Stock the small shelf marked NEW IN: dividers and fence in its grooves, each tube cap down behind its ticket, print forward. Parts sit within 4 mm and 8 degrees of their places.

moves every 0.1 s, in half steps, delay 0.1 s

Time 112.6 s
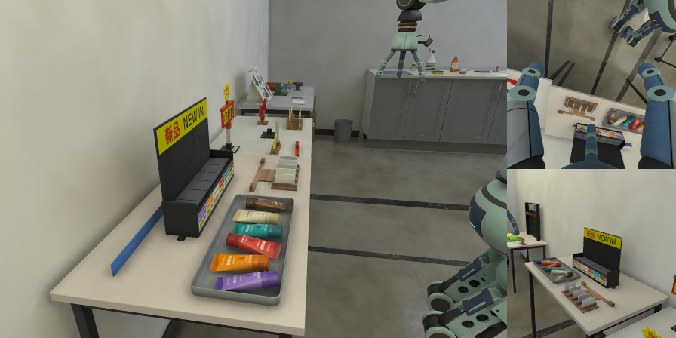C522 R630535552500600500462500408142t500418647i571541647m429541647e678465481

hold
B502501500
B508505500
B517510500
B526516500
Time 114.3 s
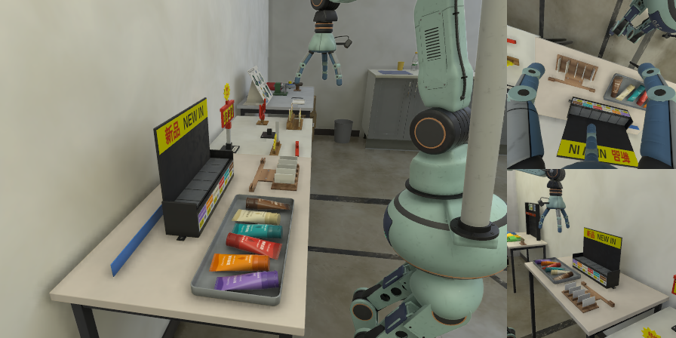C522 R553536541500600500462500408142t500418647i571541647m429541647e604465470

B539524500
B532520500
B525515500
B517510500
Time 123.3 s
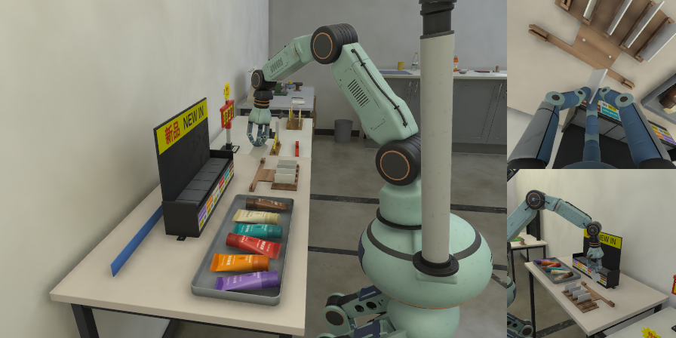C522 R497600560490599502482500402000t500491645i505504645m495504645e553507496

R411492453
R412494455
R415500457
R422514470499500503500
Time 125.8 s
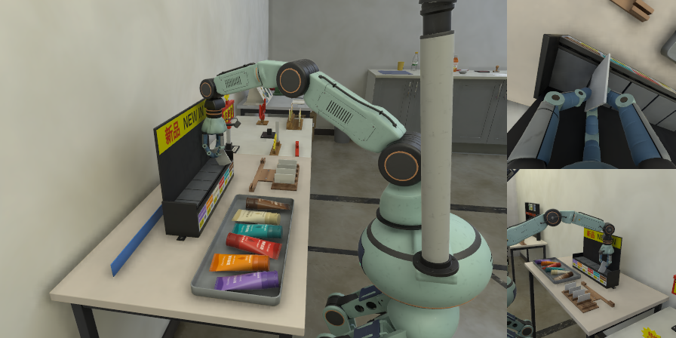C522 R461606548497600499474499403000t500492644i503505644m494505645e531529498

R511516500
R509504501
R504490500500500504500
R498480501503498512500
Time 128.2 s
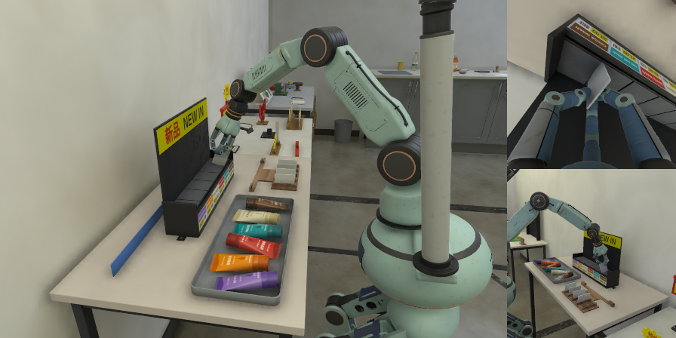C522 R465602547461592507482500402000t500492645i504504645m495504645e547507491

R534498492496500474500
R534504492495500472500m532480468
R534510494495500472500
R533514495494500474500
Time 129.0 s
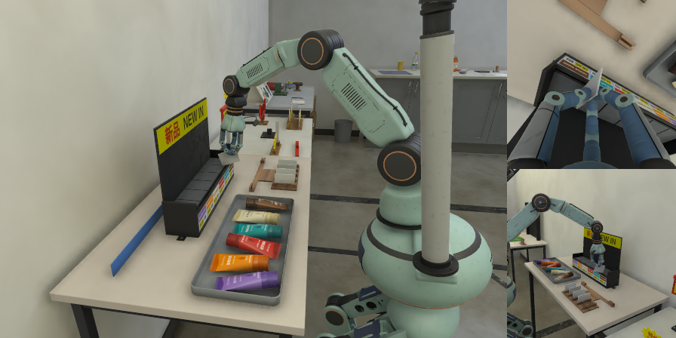C522 R477602544487599502482500402000t500492645i504504645m495504645e546508491

R500496500502500510500
R499498498
hold
hold
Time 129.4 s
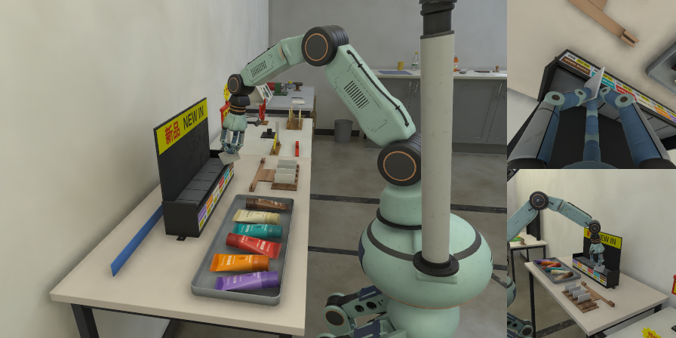C522 R476601544482598503482500402000t500492645i504504645m495504645e548507490

R494500502500500506500
R488498503502500514500
R484496502504500524500
R480494504506500530500
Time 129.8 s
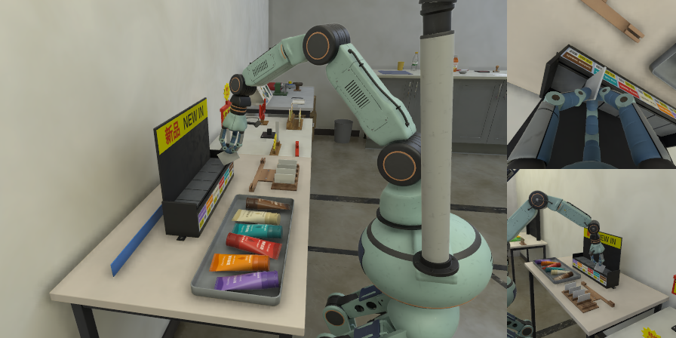C522 R474601545472596505483500402000t500492645i504504645m495504645e549505489

R478492505507500532500
R476494506507500532500
R476502506507500532500
R478508505505500528500
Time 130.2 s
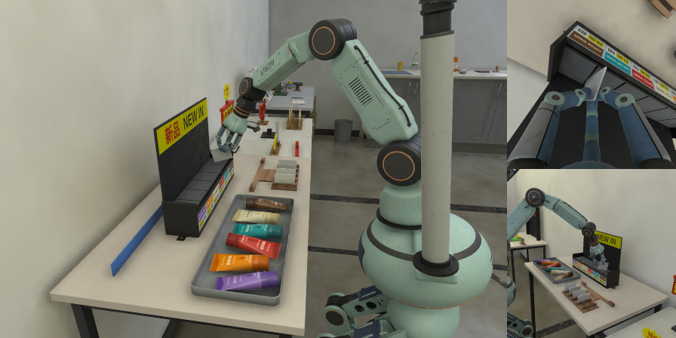C522 R468600546450586509483500401000t500492645i504504645m495504645e552502488

R486516504502502516500
R493520503
R496516502501500502500
R498508501
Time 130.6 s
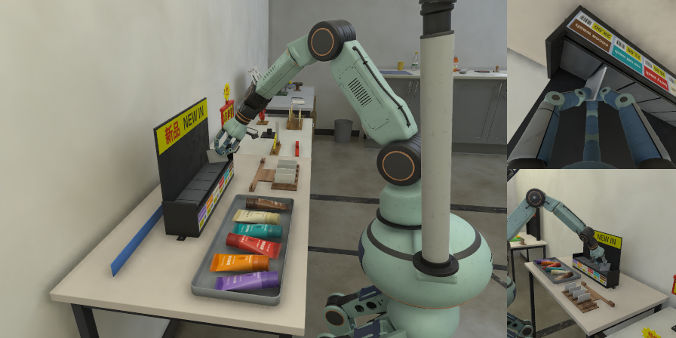C522 R465603547444582510482500402000t500492645i504504645m495504645e551504489

hold
hold
R494498502499496503500
R489496505497494503500
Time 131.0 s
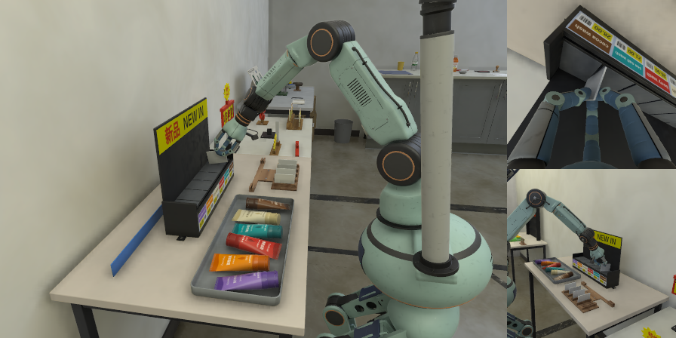C522 R465603547443582509483500401000t500492645i504504645m495504645e551504490

R489498505
R490500502498498501500
R494506500
R496510500
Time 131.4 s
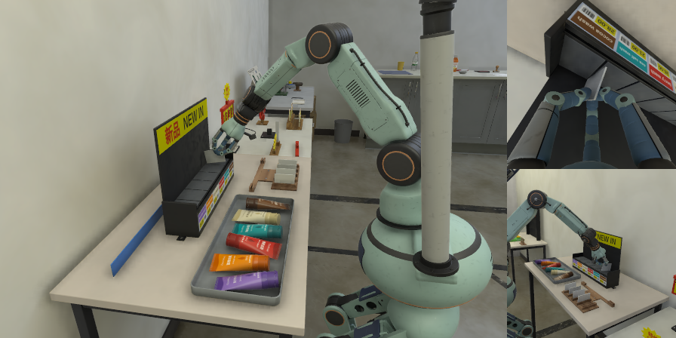C522 R463603547442581507485498401000t500492645i504504645m495504645e550505491

R496514500
R497516499
R497518499499500498500
R496516502
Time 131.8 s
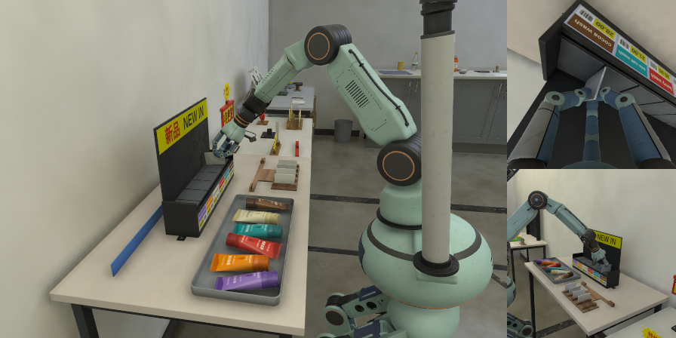C522 R463606547442581507485498401000t500492645i504504645m495504645e549507492

R496510502501500497500
hold
hold
R499512498499500498500
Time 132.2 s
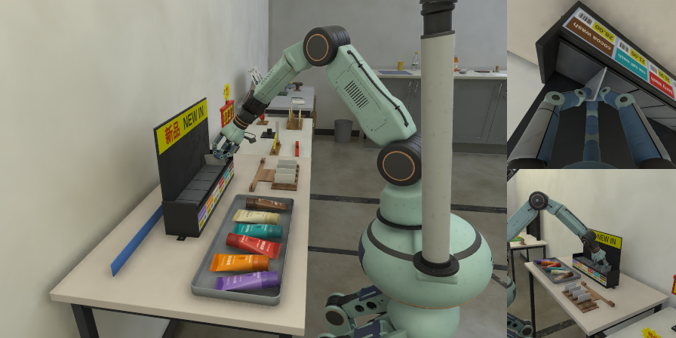C522 R463607547443582507485499401000t500492645i504504645m495504645e549507492

R499518498
R499522498498500496500
R500526500
hold
R499526498
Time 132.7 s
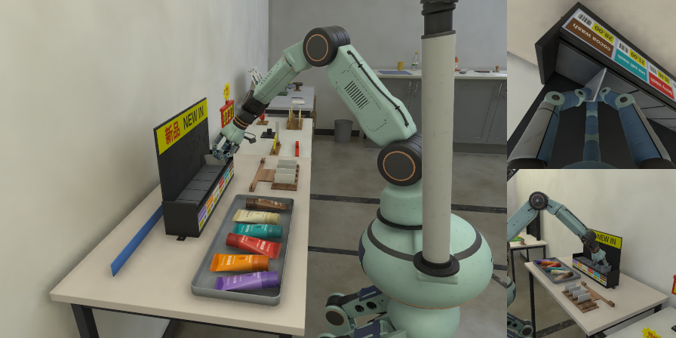C522 R463607547444582508485499401000t500492645i503505644m494504645e549507492

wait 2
R499514498t500514492i483489487m519489487
R499504498t500499500i499500500m501500500
R500502500498500494500t500498500i501501500m498501500
R499504498497500493500t500497500i503502500m497502500
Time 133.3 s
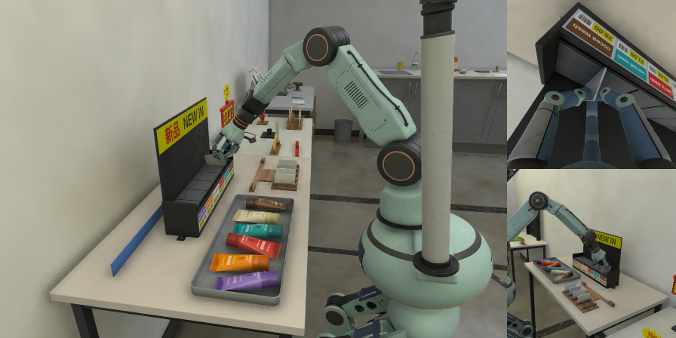C522 R464607547445583507485498401001t500490645i505505645m493505646e549507492

R497502499495500483500t500494500i507503500m494503500
R496500500494498470500t500492501i508503501m494503500
R496500502494500464500t500495501i507502501m494502500
R498500501495500467500i505501501
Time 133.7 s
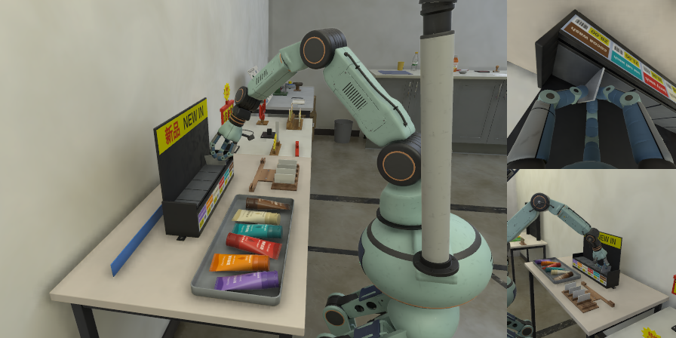C522 R463608547459591503486497401015t500483646i512508645m487508646e545511493

R501498502496500480500m498501501
hold
hold
hold
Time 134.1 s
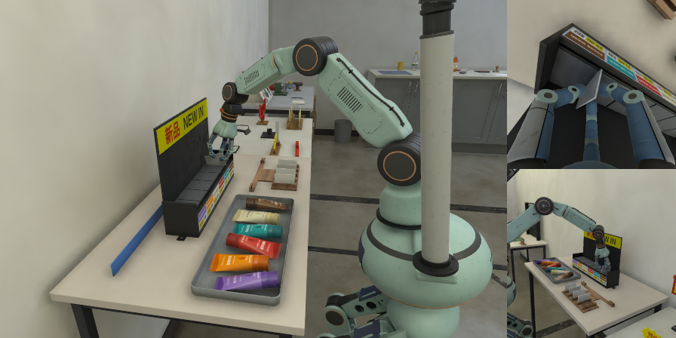C522 R464608547471596501485497401020t500482646i515509646m484509647e542514494

Rt500505500i497498500m505497499
hold
Rt500505500i497498500m504497500
Rt500505500i496498500m504498500
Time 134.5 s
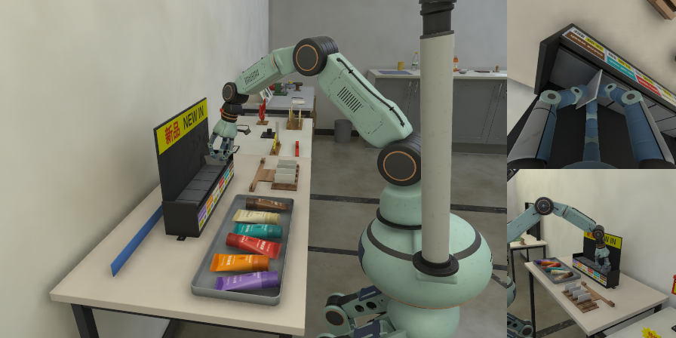C522 R464608547471596501485497401012t500486646i513508646m488507646e542514494

Rt500505500i497498500m504498500
Rt500505500i496498500m504497500
Rt500499500i496497500m500499500
Ri495497500
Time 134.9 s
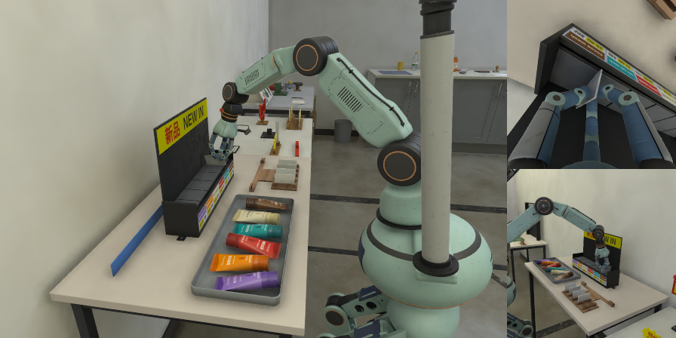C522 R464607547471596501485497401006t500489647i510506647m491506647e542514494

Rt500499499i495496499
Rt500502499i498498499m502499499
Rt500514493i485491489m516491490
Rt500524485i473484476m528484477
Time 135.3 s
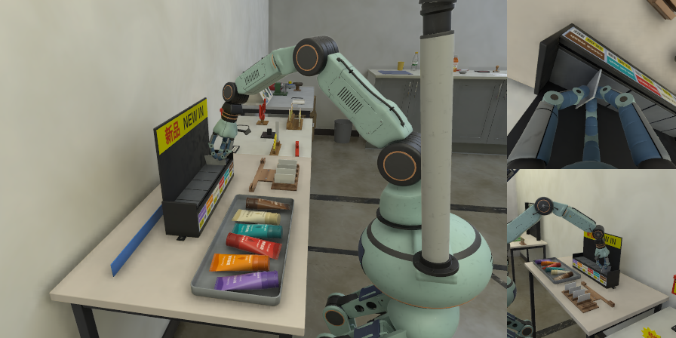C522 R464608547471596501485497401004t500488647i507505647m491505647e542514494

R500500500501500502500t500530478i466480465m534480467
R504498498502500510500t500529479i468480467m532481469
R506494498502500521500t500528480i468480468
R508490499503500527500
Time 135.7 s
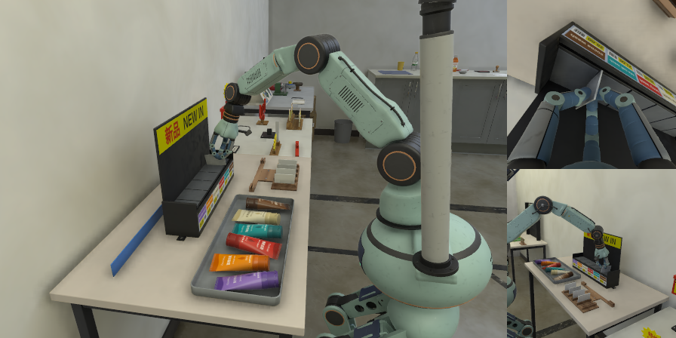C522 R464607547463593502485497401000t500492645i505504645m495504645e545511493

R510492498504500524500
R506494500502500516500
R503498501502500510500
hold
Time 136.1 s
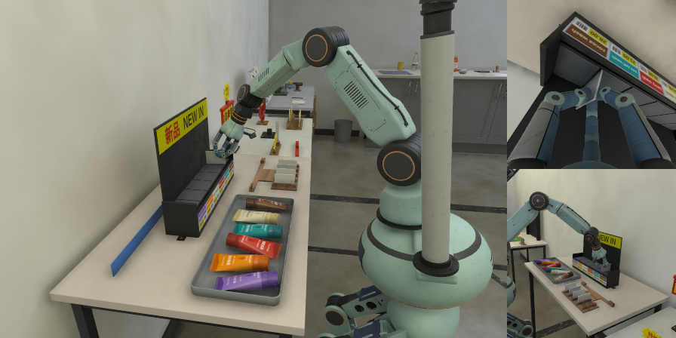C522 R465606547451587504486497401000t500492645i505504645m495504645e549507492

hold
hold
R497502499501500502500
R494504500503500503500
R494508500505498502500
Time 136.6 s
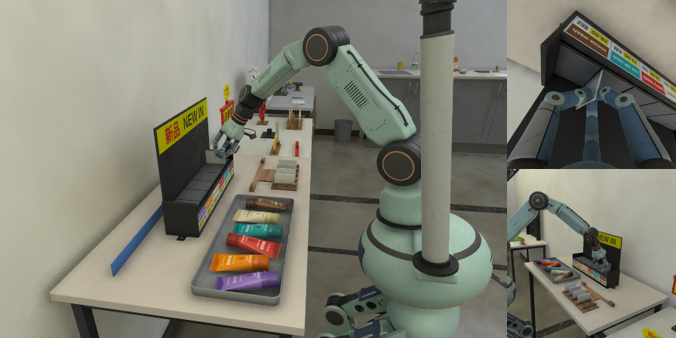C522 R465606547450586505486497401000t500492645i505504645m495504645e549507492

R496512500
R497514499
R498516501
R500520500
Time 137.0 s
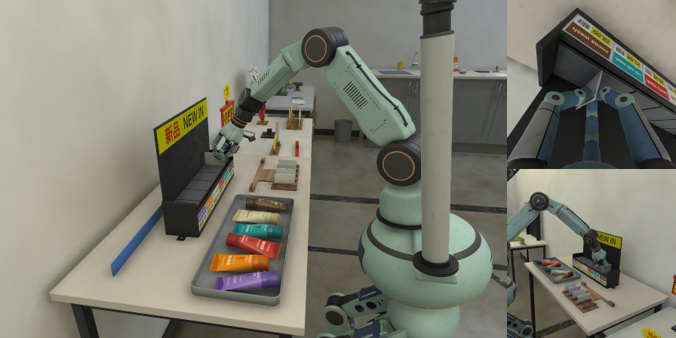C522 R464609547449586506487499401000t500492645i505504645m495504645e548508493

R500520500
R500512500
hold
hold
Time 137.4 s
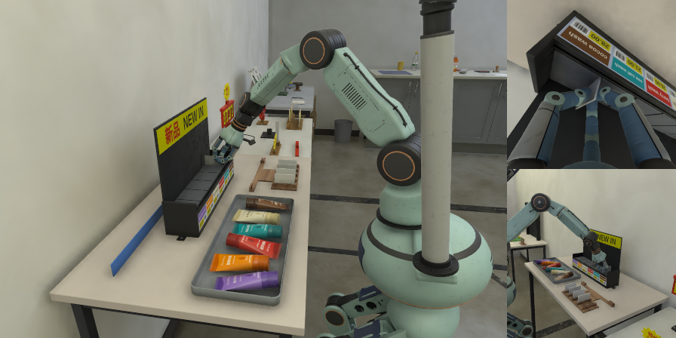C522 R464611547449586506487499401000t500492645i505504645m495504645e547509493

Rt500521486i474484477m525485478
Rt500508496i490494494m510494494
R500502500t500499500i501500500m499500500
Rt500497500i503501500m498501500
Rt500496500i504502500m496502500
R500500500t500491500i509504500m493504500
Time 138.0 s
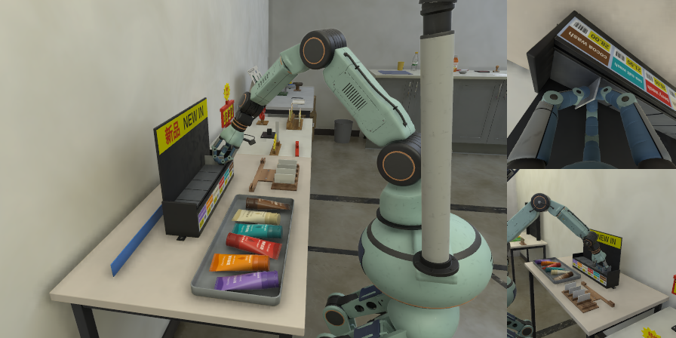C522 R464611547449586506487499401005t500488646i507506645m492506645e547509493

R502488499t500490501i510504501m493504501
R508472499t500495501i507503501m494503501
R527452502
R549442508499500498500t500501500
